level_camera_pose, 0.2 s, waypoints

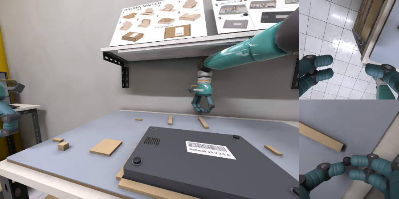R 269 138 502, -1 100 -1, -27 1 96, 5, tips 0 -14 129, 12 10 130, -12 7 129. L -382 123 223, 0 100 0, 100 0 1, 47, tips 0 32 129, 12 -31 131, -12 -31 130. Base. Head 0 8. Camera 976, 0 14 99, 100 0 0
R567534375499600499473501596005t500500500i500500500m500500500 L404531306500600500600500501047t500500500i500500500m500500500 B500500500 E500500

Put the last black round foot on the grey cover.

R565534374499600499477501597002t500502499i500498499 Li500499500m500500501
